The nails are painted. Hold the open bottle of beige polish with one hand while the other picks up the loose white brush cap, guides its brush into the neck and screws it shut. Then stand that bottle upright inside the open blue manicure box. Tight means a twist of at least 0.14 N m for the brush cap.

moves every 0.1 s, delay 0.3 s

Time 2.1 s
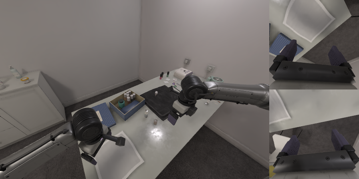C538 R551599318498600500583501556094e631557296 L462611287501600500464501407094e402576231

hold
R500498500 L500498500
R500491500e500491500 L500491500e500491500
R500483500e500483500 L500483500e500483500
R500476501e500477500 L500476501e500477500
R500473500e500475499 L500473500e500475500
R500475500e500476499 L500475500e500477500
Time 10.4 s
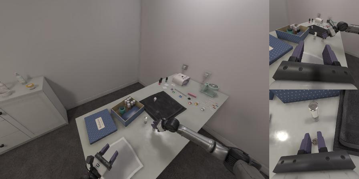C537 R540675362444570544562500579020e625633285 L471645306553500585585500447056e417649191

hold
R500500500500500500497
hold
hold
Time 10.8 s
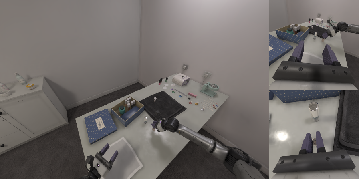C537 R540675362444570544562500579014e625633285 L471645306553500585585500447056e417649191

hold
R500495500
R500489500
R500480500
R500473500
R500465500
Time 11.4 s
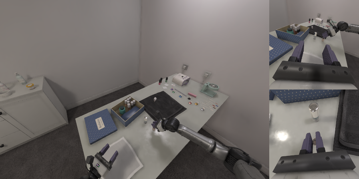C537 R540673361444570544562500579013e625632285 L471645306553500585585500447056e417649191

R499463499
R493464496500498500500
R485469490500495500500
R474475482500491500500
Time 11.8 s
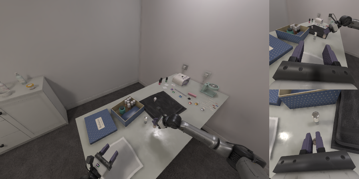C537 R540660361444571544562500579013e628627288 L471645306553500585585500447056e417649191

R465482476500489500500
R459486472500487500500
R456488470500485500500
R456488469500485500500
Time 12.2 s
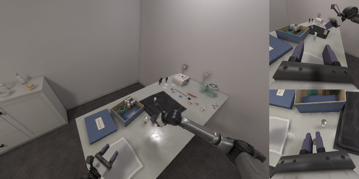C537 R530649354440571537553500585013e626625292 L471645306553500585585500447056e417649191

R456488469500485500500
R456488468499485500500
R456488468499484500500
R456488469500485501500
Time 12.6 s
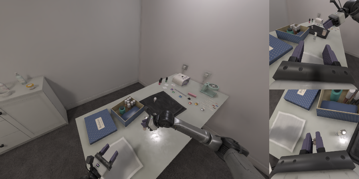C537 R512644341434571524533499594013e615630298 L471645306553500585585500447056e417649191

R456488469500485501500
R456488468500485500500
R457488469500485500500
R461490472500486500500
